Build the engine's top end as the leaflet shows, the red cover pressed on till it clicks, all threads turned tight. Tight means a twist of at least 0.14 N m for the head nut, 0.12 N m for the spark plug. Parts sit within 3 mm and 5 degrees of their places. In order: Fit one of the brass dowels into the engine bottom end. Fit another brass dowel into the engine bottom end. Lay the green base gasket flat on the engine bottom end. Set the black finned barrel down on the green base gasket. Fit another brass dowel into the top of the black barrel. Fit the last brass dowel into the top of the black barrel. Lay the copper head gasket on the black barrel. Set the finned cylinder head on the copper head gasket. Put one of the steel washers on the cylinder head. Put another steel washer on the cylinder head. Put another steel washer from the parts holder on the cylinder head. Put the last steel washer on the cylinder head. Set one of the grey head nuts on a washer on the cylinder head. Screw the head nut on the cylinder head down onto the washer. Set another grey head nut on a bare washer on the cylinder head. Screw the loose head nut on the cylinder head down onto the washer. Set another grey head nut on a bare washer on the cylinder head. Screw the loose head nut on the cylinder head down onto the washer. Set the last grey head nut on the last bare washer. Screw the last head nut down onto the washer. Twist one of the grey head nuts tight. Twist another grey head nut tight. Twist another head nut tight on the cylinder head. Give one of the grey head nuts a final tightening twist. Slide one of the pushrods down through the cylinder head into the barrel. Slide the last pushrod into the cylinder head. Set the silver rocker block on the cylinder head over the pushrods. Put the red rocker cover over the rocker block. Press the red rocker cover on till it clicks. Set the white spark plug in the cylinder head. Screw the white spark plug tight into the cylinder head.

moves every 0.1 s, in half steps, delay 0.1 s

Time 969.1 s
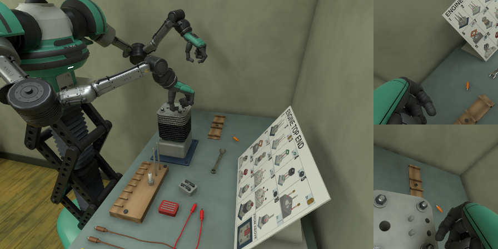C530 R491592434500600499574501567007t518531607i518563608m506543574r490540566l478539559e407554370 L509562502500600500410500544010t518471606i518436608m507456574r490460566l479461559e431562553

R498516500
hold
hold
R500500500
Rt500503500i500497500
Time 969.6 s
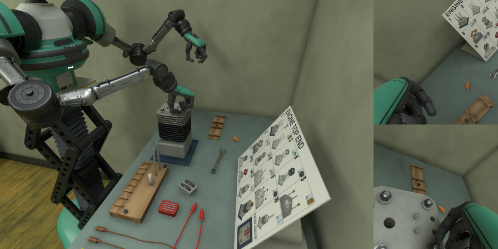C530 R491595434500600499574500568007t518531607i518563608m506543574r490540566l478539559e406555370 L509562502500600500410500544010t518471606i518436608m507456574r490460566l479461559e431562553

Rt500505500i501495500
Ri501495500
Rt500498500i501494500
Ri500497499
Rt500502498i500497498r500500499
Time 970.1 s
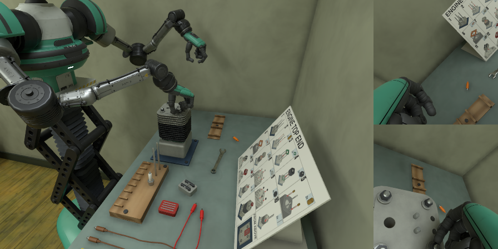C530 R491595434500600499574500568002t518534607i519559609m506543574r490540566l478539559e406555370 L509562502500600500410500544010t518471606i518436608m507456574r490460566l479461559e431562553

Rt501507497i501494496m500500497r500500497l501500498
Rt501510495i502492495
Rt501508496m500500497r500500497l501501497
Rt501509496i502490495m500500497r500500497
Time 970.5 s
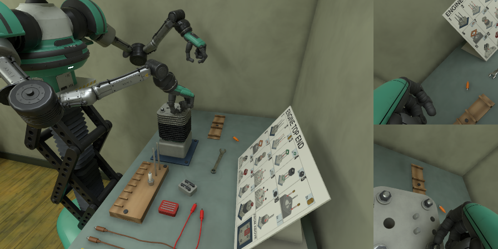C530 R491595435500600499574500568001t518534606i519558608m506543572r490540564l479539558e406555371 L509562502500600500410500544010t518471606i518436608m507456574r490460566l479461559e431562553

Rm500500497l500500498
Rm500500497r500500497l500500498
Rm500500497l500500498
Rt501512494i501488493m500500497r500501497l500501498
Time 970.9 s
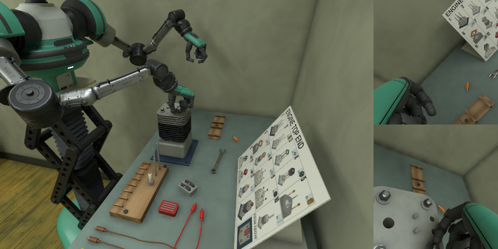C530 R491595434500600499574500568001t518534606i520557608m506543568r490540561l479540555e406555371 L509562502500600500410500544010t518471606i518436608m507456574r490460566l479461559e431562553

Rt502520487i503480485l500501498
R498502500t503527480i502475478m500501498
Rt505528480i500476479m500501498r499501499l500501498
Rt507529479i505473477r499501499
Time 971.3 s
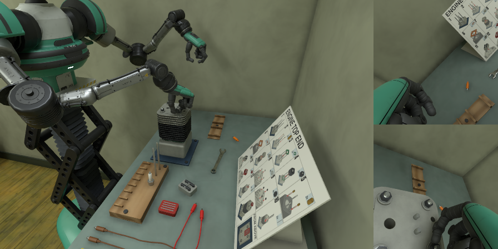C530 R491595435500600499573500568001t516534606i521557608m506544565r490541558l479541553e406555371 L509562502500600500410500544010t518471606i518436608m507456574r490460566l479461559e431562553

Rm500501498r500501499
Rr500501499
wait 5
R504504496500502500500
R504502496500510500500
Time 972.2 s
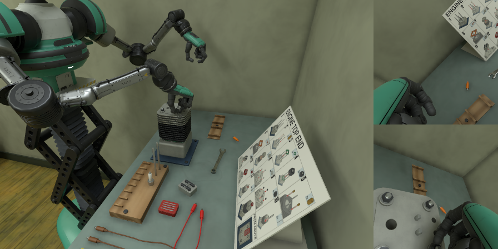C530 R491595435500600499573500568001t515535607i519558609m506545563r490542557l478542551e406555371 L509562502500600500410500544010t518471606i518436608m507456574r490460566l479461559e431562553

R504502496500520500500
R504502496500524500500
R504502496500524500500
R503502494500526500500
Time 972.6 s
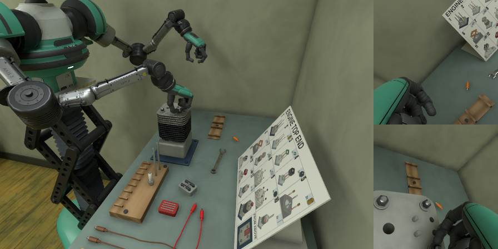C530 R491595435500600500580500560001t514535607i519558609m506545563r490542557l478542551e405556370 L509562502500600500410500544010t518471606i518436608m507456574r490460566l479461559e431562553

R503502494500524500500
R503502494498516500500
hold
hold
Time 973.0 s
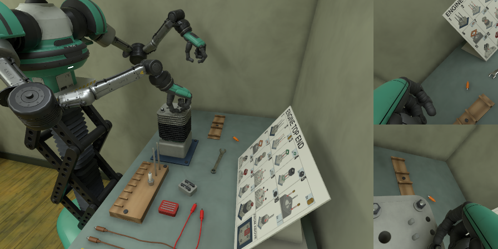C530 R491595435500600499588500547001t514535607i519558609m506545563r490542557l478542551e405557371 L509562503500600500410500544010t518471606i518436608m507456574r490460566l479461559e431562553

Rt510529478r500501499
hold
hold
R502502496500518500500e498500498
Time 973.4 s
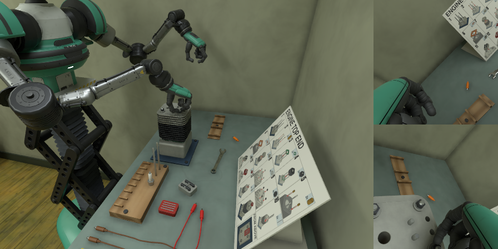C530 R491595435500600499588501547001t515535607i519558609m506545563r490543556l478542551e405557371 L509562502500600500410500544010t518471606i518436608m507456574r490460566l479461559e431562553

R502504496500536500500
R500504496500544500500
R500504496500542500500
R500504496500528500500
